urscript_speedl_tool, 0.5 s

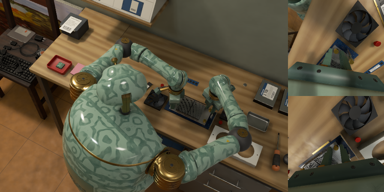R 359 1375 848, 0 100 0, 60 0 -80, 24. L 173 1372 871, 0 100 0, 6 0 100, 25. Base. Camera 1419, 2 83 56, 100 -2 0

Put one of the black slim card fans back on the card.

speedl(in_tool([0.061, 0.057, -0.052, -0.01, 0.01, -1.54]), a=5) # right
rq_move(198) # right
speedl(in_tool([0.058, 0.038, -0.067, 0.01, 0.01, -2.06]), a=5) # left
rq_move(198) # left
set_base([0.000, 0.000, 0.000])
